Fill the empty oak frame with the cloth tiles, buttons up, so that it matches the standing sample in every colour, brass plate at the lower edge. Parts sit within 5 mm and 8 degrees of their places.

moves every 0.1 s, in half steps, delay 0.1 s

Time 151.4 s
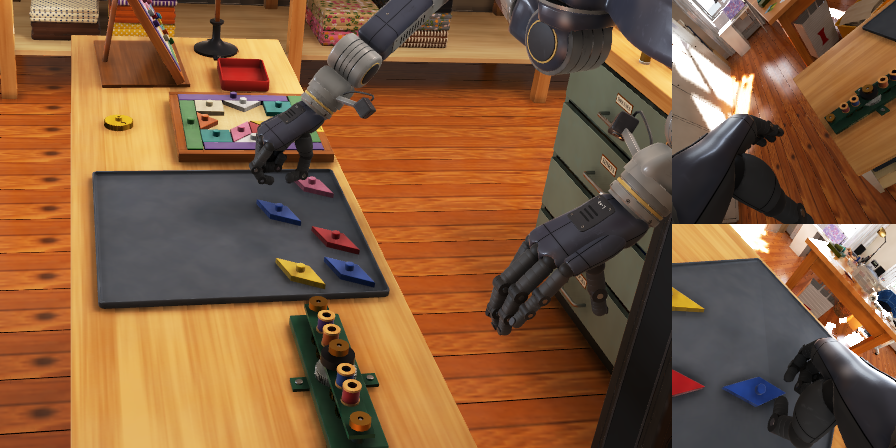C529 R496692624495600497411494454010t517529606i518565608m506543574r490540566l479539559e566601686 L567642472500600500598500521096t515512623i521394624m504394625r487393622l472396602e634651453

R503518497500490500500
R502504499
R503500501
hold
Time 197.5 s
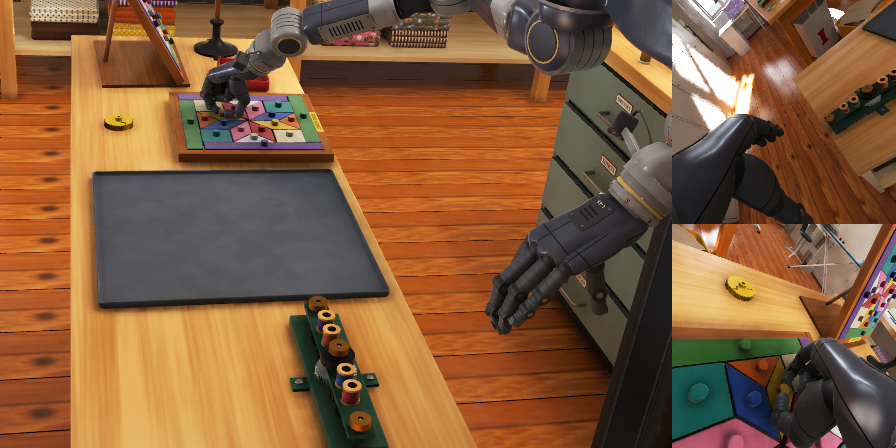C529 R466700708495600504416493554002t518534606i519558608m506544565r490541559l478541553e563618687 L567642472500600500598500521096t515512623i521394624m504394625r487393622l472396602e634651453

hold
Rt500503499i500497499
Rt500501500i500499500
Rt500499500i500501500
Rt500498500i500502500
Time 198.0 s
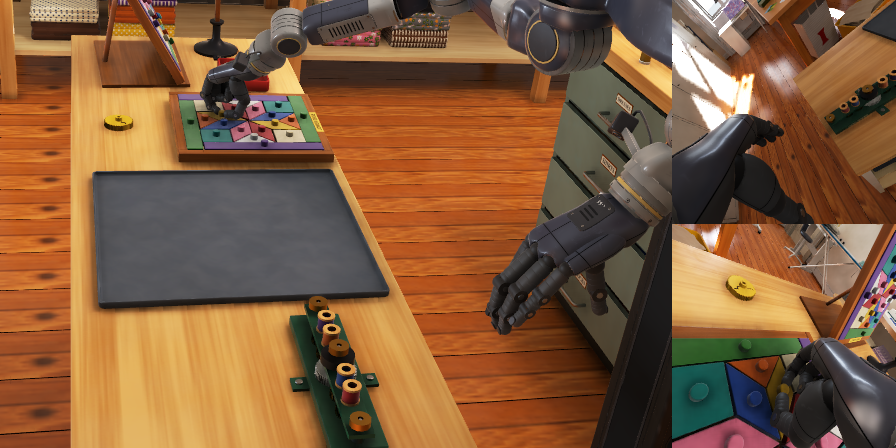C529 R466700708495600504416493554005t517532607i518560609m506544565r490541559l478541553e563618687 L567642472500600500598500521096t515512623i521394624m504394625r487393622l472396602e634651453

Rt500497501i500503500
Rt500497500
Rt500499500
Rt500499499i500501499
R502496499t500498499i499504499m500500501r500500501l500500501
R502486499t500499500m500499505r500500503
R502472499t500497500i499505499m500500506r500500504l500500502
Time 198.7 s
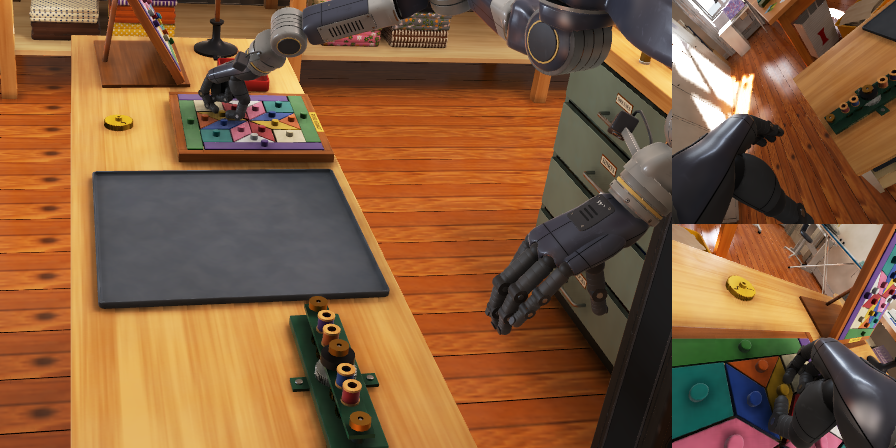C529 R466699708495600504416493554010t517529606i518563608m506544566r490541559l478541554e563618687 L567642472500600500598500521096t515512623i521394624m504394625r487393622l472396602e634651453

R504452501500506500500t499490501i499511500m500500506l501498503
R505434503498512501500t498488502i498513500m500500504r500500503l501498503e504452499
R510416505498518501500t498489502l501499503e508440498
R520406510500522500500t498494500m500500502r500500502l501499502
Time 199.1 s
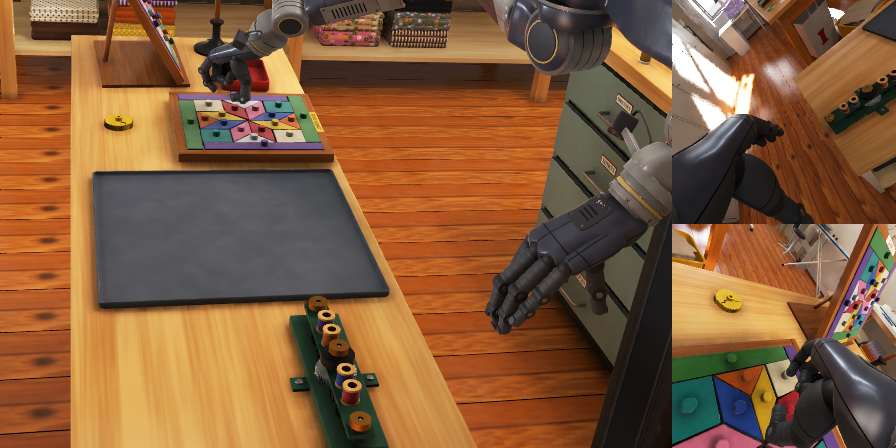C529 R467688708495600504419493559025t516519608i516575608m506544573r490541563l478539557e565612687 L567642472500600500598500521096t515512623i521394624m504394625r487393622l472396602e634651453

R537408524500526500500t500498499m500500501l500500502
R553420535500526500500r500499501
R567444546499526498500r500499501l500500501e554480516
R578466553499526498500e564504524
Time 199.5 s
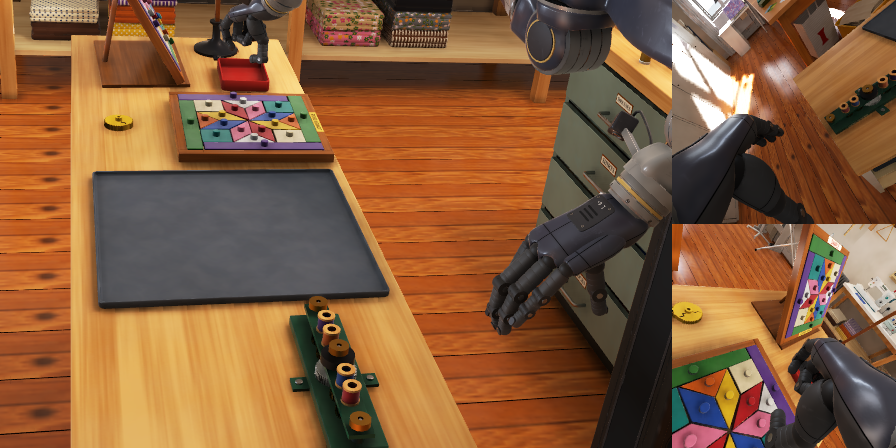C529 R476669714495600505432493573030t516516607i516578608m506544574r490541565l478539559e571599688 L567642472500600500598500521096t515512623i521394624m504394625r487393622l472396602e634651453

R581484558500524500500
R581494556500524500500
R572498548499526498500
R559500540500526500500
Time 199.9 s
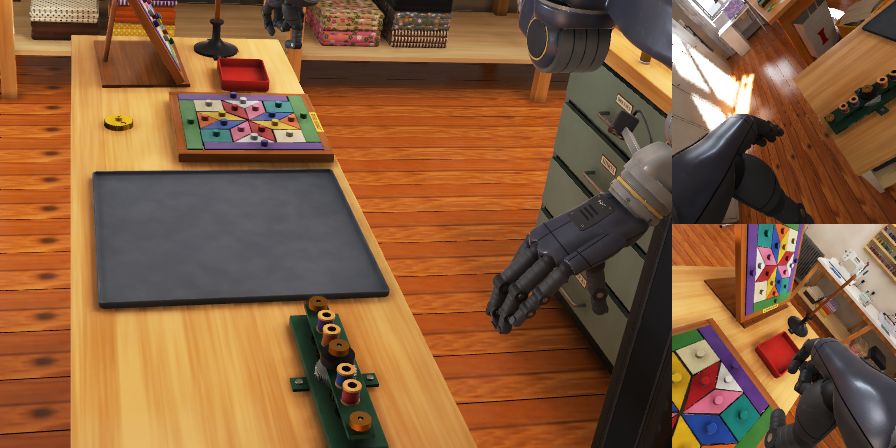C529 R493667727496600506448493585030t516516607i516578608m506544574r490540566l478539560e585599693 L567642472500600500598500521096t515512623i521394624m504394625r487393622l472396602e634651453

R545500530500520500500
R532498521500516500500
R519498513
hold
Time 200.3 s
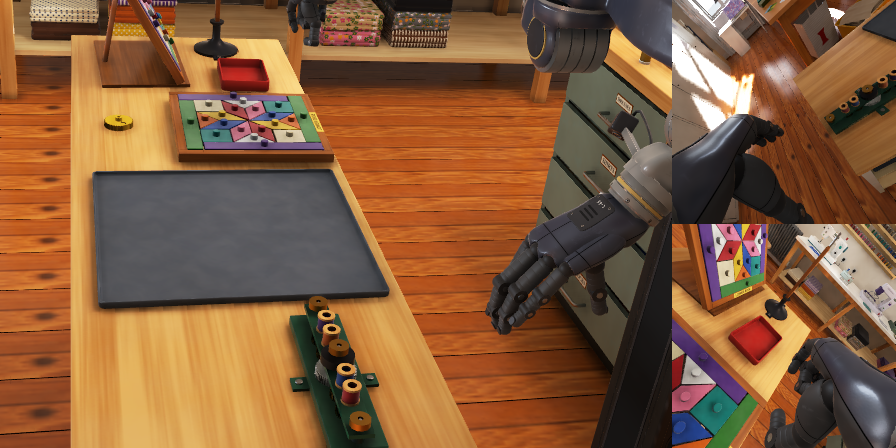C529 R502667733497600506460493592030t516516607i516578608m506544574r490540566l478539560e590598693 L567642472500600500598500521096t515512623i521394624m504394625r487393622l472396602e634651453

hold
hold
hold
hold
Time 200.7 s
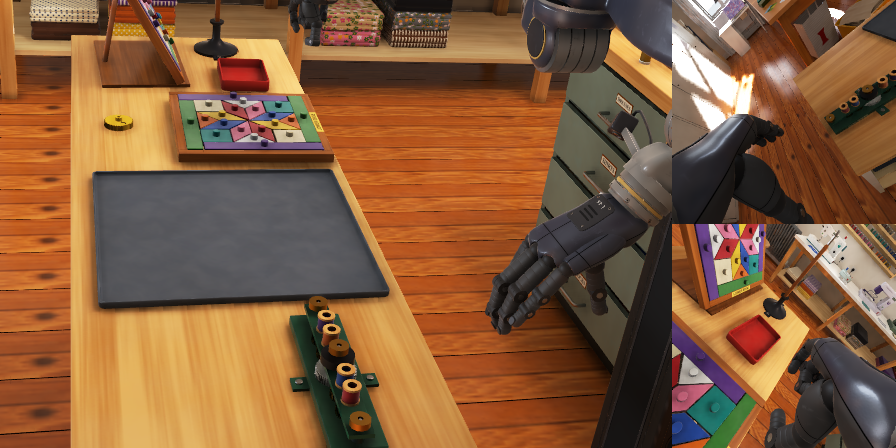C529 R502667733497600506460493592030t516516607i516578608m506544574r490540566l478539560e590598693 L567642472500600500598500521096t515512623i521394624m504394625r487393622l472396602e634651453

hold
hold
hold
hold
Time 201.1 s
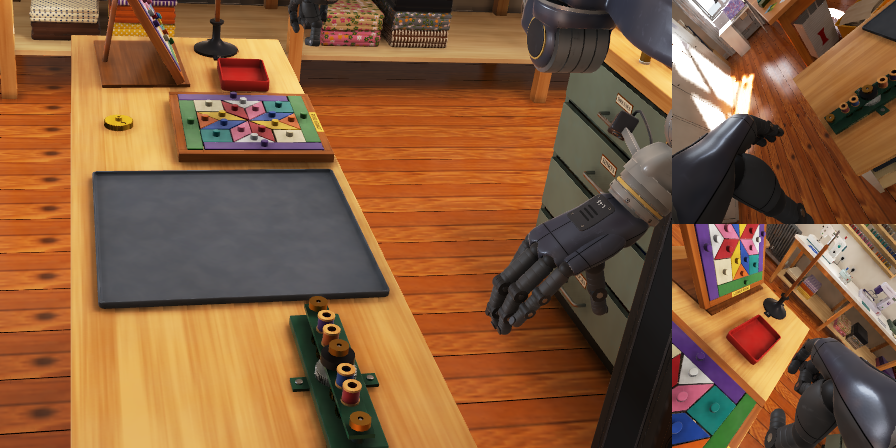C529 R502667733497600506460493592030t516516607i516578608m506544574r490540566l478539560e590598693 L567642472500600500598500521096t515512623i521394624m504394625r487393622l472396602e634651453

done
